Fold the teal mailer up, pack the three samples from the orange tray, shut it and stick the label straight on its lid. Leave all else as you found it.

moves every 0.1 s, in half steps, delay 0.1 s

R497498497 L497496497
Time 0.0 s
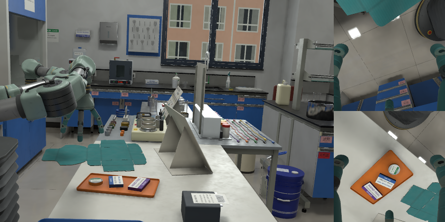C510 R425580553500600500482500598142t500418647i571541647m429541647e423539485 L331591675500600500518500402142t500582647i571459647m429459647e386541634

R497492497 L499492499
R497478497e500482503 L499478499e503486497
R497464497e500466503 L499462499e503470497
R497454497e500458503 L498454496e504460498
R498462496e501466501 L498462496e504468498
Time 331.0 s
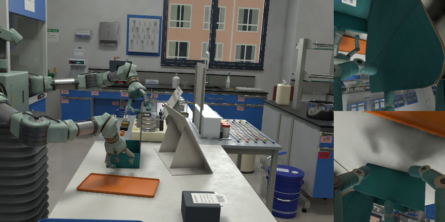C510 R456623609520579558407497537077t500455647i539522647m457524646e391574529 L476573650540573445562523575042t500530632i525486632m474485632e398549723

R496524502m519497500
Rm520496499
Rm521496499
Rm522496499
Rm523496499 L499498501
hold
Rm524496499
R496524499
Rm524496498 Lt500495500i496502500m503502500
Rm525496498 L497500500t500497500i497502499m503502499
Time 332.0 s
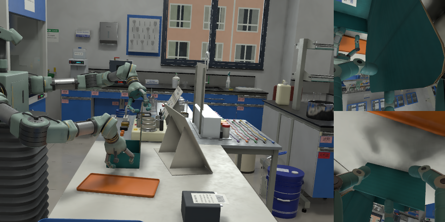C510 R456623609520579558407497537076t500455647i539522647m458523646e391575529 L476573650540573445562523575042t500530632i525486632m474485632e398549723

Lt500493498i491505496m509505496e501492499
Rm525495498 Lt500496500i496502500m504502500
Rm526495497 L496500502t500493500i494504501m506504501
L494502500t500491501i493504502m508504502
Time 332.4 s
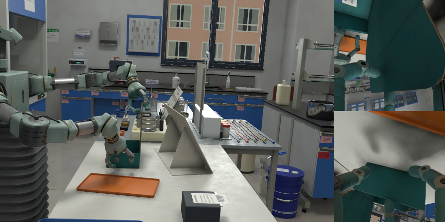C510 R456623609520579558407497537075t500455647i539522647m459523647e391574529 L476573650540573445562523575028t500523632i519489631m481489631e398548723

Rm526495497 Lt500498501i497502501m503502501
L496500499t500498500i496502500m504502500
Lt500497500i499500500m504503500
L497500500t500496500i500499500
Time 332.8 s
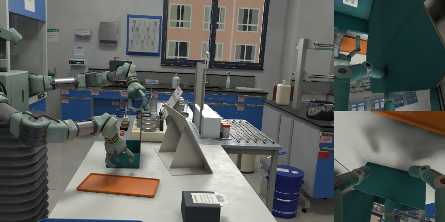C510 R456623609520579558407497537075t500455647i539522647m460523646e391574529 L475573650540573445562523575018t500518632i514492633m485492633e397549724

Rm526495497 Lt500496500i500499500m505502500
Lt500496500m505502500
Rm527495496 Lt500496500m505502500
Lt500496500i500501500m505502499
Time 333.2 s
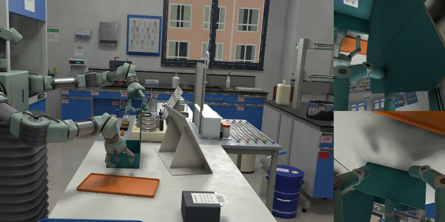C510 R456623609520579558407497537075t500455647i539522647m460523647e391574529 L475573650540573445562523575011t500513632i514491633m490495633e397549724

Lt500496500m506503499
Lt500496500
Rm527495496 Lt500496500
Li499501499m502501498
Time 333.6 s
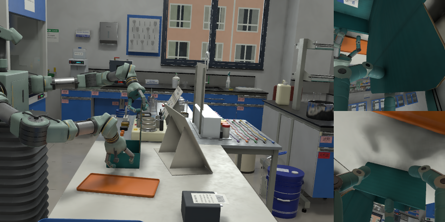C510 R456623609520579558407497537074t500455647i539522647m460523646e391574529 L475573650540573445562523575005t500507633i515491633m493497634e397549724

L500500500t500499498i497502498m504502496
hold
Lt500498498i496503498m506503497
L500500500
Rm528495496 Lm505502497
Lt500498499
hold
L497500500503500491500
L492502500502500477500
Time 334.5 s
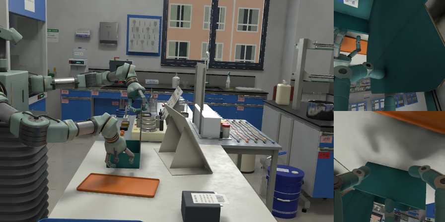C510 R456623609520579558407497537074t500455647i539522647m460523646e391574529 L475573650540573445562523575004t500508632i514491633m493497634e397549724

Rm528494496 L484506499502500460500
L479508499502500449500
L476508499503502445500t500493495i490507494m513506491
L477510498503502445500t500487490i484511487m520509482
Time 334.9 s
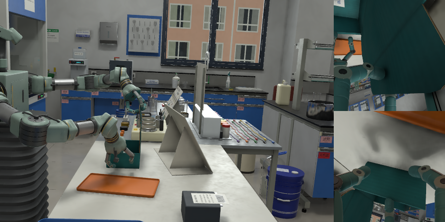C510 R456623610521579558407497537074t500455647i539522647m461522646e391574529 L472573650558561446565504576005t500508632i512491632m492498634e393554733

L480512498503502445500t500485488i481513484m524511478
L482512499503500445500
L483514498503500445500
L484514499503500445500m523509480
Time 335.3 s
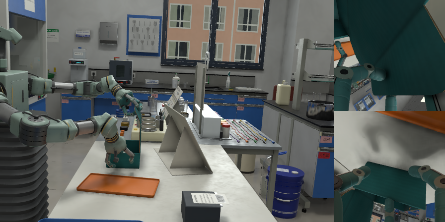C510 R456623610520579558407497537074t500455647i539522647m461522647e391574529 L469574650573544447564484575002t500507632i511491631m493499633e390562738

Rm527495495 L484516499503500445500
L484518499503500445500i483512485
L484520499502500446500
L487522499503500448500i484512487
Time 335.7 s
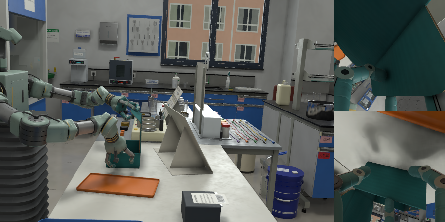C510 R456623610520579558407497537074t500455647i539522647m461522646e391574529 L467576650583517448555461574001t500507632i510492630m493499633e384582740

R496526493 L487524499502500452500
L490528499502500463500
L493534499499500472500
L496536499500498477500i485511486
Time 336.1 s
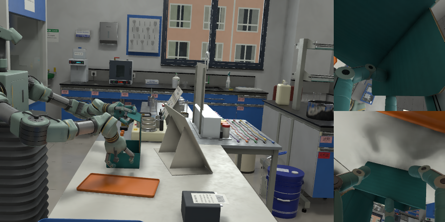C510 R456623610520579558407497537073t500455647i539522647m461522646e391574529 L465579650585499447545449574001t500507632i509493631m493499633e379594739

Rm526496496 L500540500500498480500t500485488i484511486m522510480
L503542500502498483500i484511485
L508544500503500486500
R497528494 L513546501501500490500i483511484
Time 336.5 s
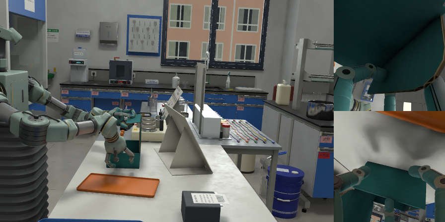C510 R456623610521579558407497537074t500455647i539522647m461522646e391574529 L464584650584488448537443573000t500507632i511493632m495498633e373606734

L511532500500500497500
L503508500500500508500
L494488500500500517500t500486489i481510484m518510482
Rm526496496 L494478500499500518500t500493494i486507491m510505490
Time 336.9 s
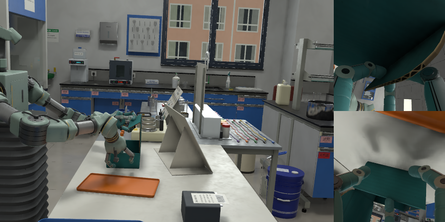C510 R456623610520579558407497537074t500455647i539522647m461523646e391574529 L465585650584488447538444573001t500507632i512494632m496498633e373607734

L497476500500498517500t500503499i496502498m497498498
L500476500500498514500t500506501i501500501m493495500
R494526494m525496496 L501476501502500513500t500508501i504498501m492494500
L500478500500500511500t500508501i505497501
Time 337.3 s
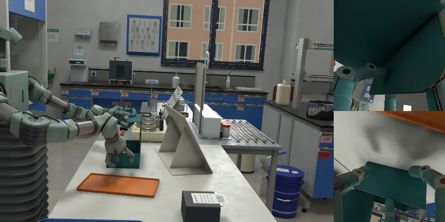C510 R456623610520579558407497537074t500455647i539522647m461523646e391574529 L465581650585494448541447574005t500511632i510494632m491496632e376601736

L499480499500500508500t500508500i506496500m493494500
L499484499499500507500t500504500i504498500m494495500
L499484499500500506500t500506500i505497500m491494500
Rm524496496 L496482499t500504500m493495500
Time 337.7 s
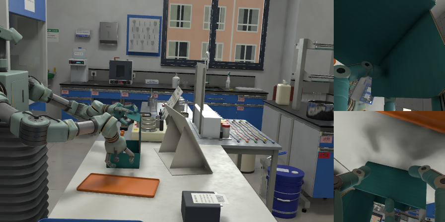C510 R456623610520579558407497537073t500455647i539522647m462523646e391574529 L465578650585499448544449574023t500519633i517490632m482490632e378595738

L490482499500500503500t500505500i504497500m496497500
L483482498500500503500i503498500m499500500
L466476498t500504500i504498500m499500500
L443466495
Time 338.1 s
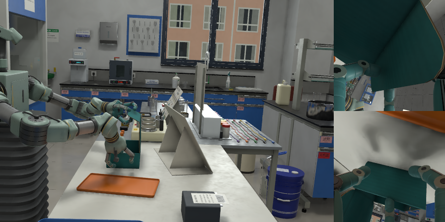C510 R456623610520579558407497537073t500455647i539522647m462523646e391574529 L463576650585500448545450574032t500524633i520488632m478487632e379594739

L439466497
Rm523496497 L456476497
hold
hold
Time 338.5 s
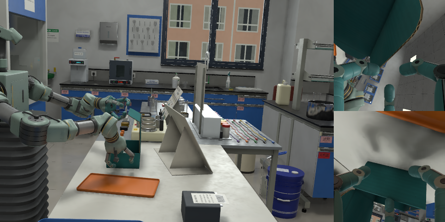C510 R456623610520579558407497537073t500455647i539522647m462522646e391574529 L454571649585500448545450574036t500526633i523487633m477487632e378592741

hold
hold
Rm523496497
hold
L500498497
hold
Rm522496497
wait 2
R496518496
R496510499
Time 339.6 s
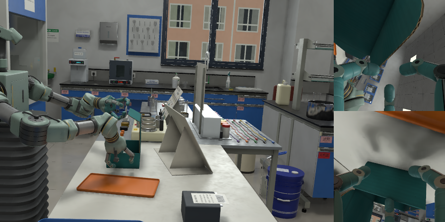C510 R456623610520579558407497537074t500455647i539522647m461522646e391574529 L454571649585500448545450574036t500526633i523487633m477487632e378592741

R496500502m522497497
R494492503
R496482502
R494472497m516498497
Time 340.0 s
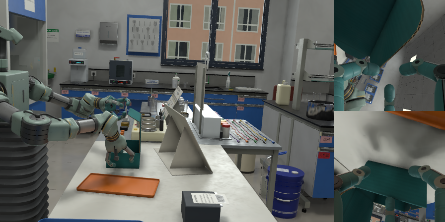C510 R456622610520580557407497537070t500455647i539522647m466522647e392573529 L454571649585500448545450574036t500526633i523487633m477487632e378592741

R495464482m510499498
R496456466m504502499
R498454453m489501502
R498456453m483501503
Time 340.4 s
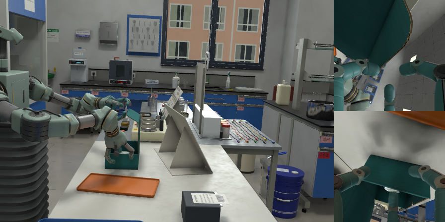C510 R456616606520581555407498537063t500455647i539522647m480521644e390568527 L454571648585500448545450574036t500526633i523487633m477487632e378592741

R498468468m483501502
Rm489501501
L499498501
hold
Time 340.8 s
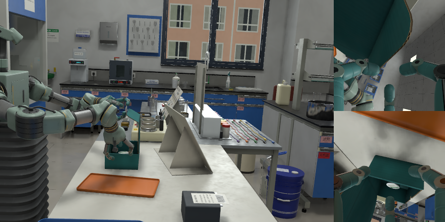C510 R456611601520581555407498537072t500455647i539522647m463522647e389566524 L454571648585500448545450574036t500526633i523487633m477487632e378592741

hold
R518478487507518513500t500501500i499500500m501500500 L509500548496502510500t500501500i501499500m499499500
R536462477515534522500t500505499i493496499m506496499 L522504596492506520500t500502500i502499500m498499500
R540458472518546528500t500503497i497498497m503498496 L537512635485508533500
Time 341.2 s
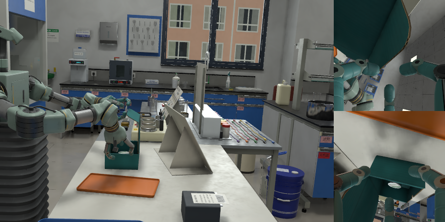C510 R459608599520580556411491544071t500457646i538522647m463522647e390565525 L456572655585504447548454574038t500527633i523486633m477486632e375589747

R528472482518544528500t500505499i494496499m506496498 L538520636481510543500t500503500i503499500m497499500
R515482487515538525500t500512497i486492496m514492495 L535524614478508551500i502499500m498499500
R508490489512532522500t500503495i498499494m501500495 L527522584478506554500
R507492487510528518500t500503498i496498498m504498498 L524520559480504556500t500501500i501499500m499499500
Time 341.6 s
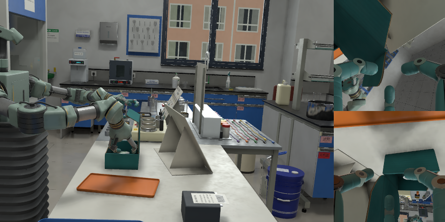C510 R463605596521578558427473562047t500467643i527515643m474515642e390563525 L462577675578520441562479575043t500530632i526485633m474485632e368571761

R507492490510526518500t500494499i507504498m493504498 L521518548481502554500t500501500
R510490493510524515500t500500496i502501496m498501496 L518516542484498551500e513410501
R510488496510524515500t500505497i496498498m503498498e509490508 L515514539485496550500e514448494
R516484501512528520500t500499499i502501498m498501498 L514518538487496554500t500501500e518480487
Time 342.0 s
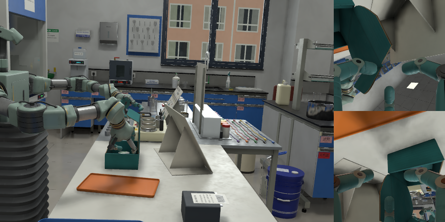C510 R465604595522577560438463570055t500464640i531518639m470518639e390562525 L465580682571534438564503576045t500531632i526485633m474485632e368558763

R535470506516538527500t500501498i499499495m501499496 L516522541484494565500m499500500
R553460514519544532500t500500496m501500495 L519532543483490578500i501499500m499499500
R564456520518542531500t500503494i498499494m502499495 L522538546483484587500
R557458521515532525500t500503495i500500499m500500499 L522542546488480588500
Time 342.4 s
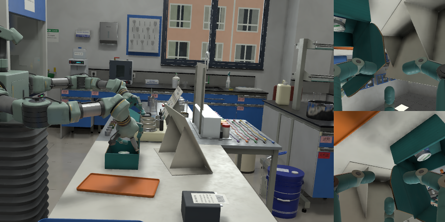C510 R471599597523575562462448577050t500466636i529516635m472516635e393559529 L469586690557554438553535578046t500531633i527484633m473484633e371554760

R536472515509518514500t500503500i494497498m505497498 L521544542492476586500
Rt500498502i500500499m500500499 L515540534496476574500
Rt500501500i499500500m500500499 L506522517498484548500
Rt500500498i502501500 L499508507
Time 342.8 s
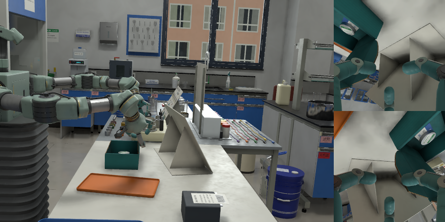C510 R478595599523574563476442578047t500467635i526515633m474515632e398556536 L472595698532573440517558580047t500532632i527484633m473484633e383551748

hold
L497498500
hold
hold
